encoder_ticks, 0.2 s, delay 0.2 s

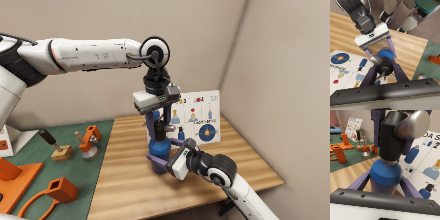R joints 25 16 -49 117 -140 55 -7, 417 134 128, 34 83 -44, 93 -38 0, 93. L joints 113 34 -96 106 -70 92 -59, 411 121 240, -1 -1 -100, -77 64 0, 49. Torso joints 318. Base. Camera 153 24 542, 77 23 -60, 28 -96 0
2328,2233,1493,3383,461,2670,1965,93,3328,2439,958,3253,1254,3090,1377,49,318,0,0,2048

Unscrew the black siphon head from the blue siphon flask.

2326,2234,1492,3381,459,2670,1964,83,3381,2432,896,3255,1284,3050,1962,39,318,0,0,2048
